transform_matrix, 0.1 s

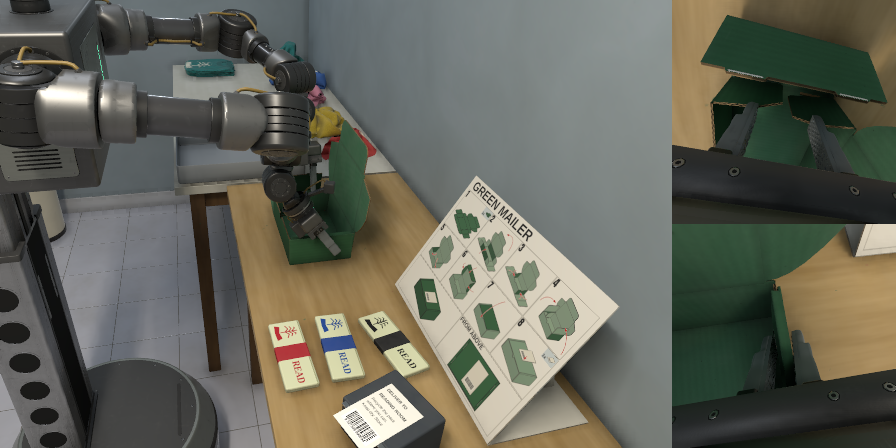R 591 -104 837, 59 -16 -79, 1 -98 21, 18. L 560 122 880, 4 -14 -99, 100 0 4, 56. Base. Camera 297 -1086 1529, 25 82 -52, 96 -26 5
right matrix: 0.809 0.008 0.587 0.591 0.128 -0.978 -0.164 -0.104 0.573 0.208 -0.793 0.837; gripper: 0.018
left matrix: 0.005 0.999 0.038 0.560 0.990 0.000 -0.139 0.122 -0.138 0.039 -0.990 0.880; gripper: 0.056
base: 0.000 0.000 0.000

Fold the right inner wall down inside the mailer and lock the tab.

right matrix: 0.804 0.011 0.595 0.596 0.141 -0.975 -0.172 -0.104 0.578 0.222 -0.785 0.833; gripper: 0.014
left matrix: 0.001 0.999 0.037 0.565 0.990 0.004 -0.138 0.123 -0.138 0.037 -0.990 0.875; gripper: 0.058
base: 0.000 0.000 0.001
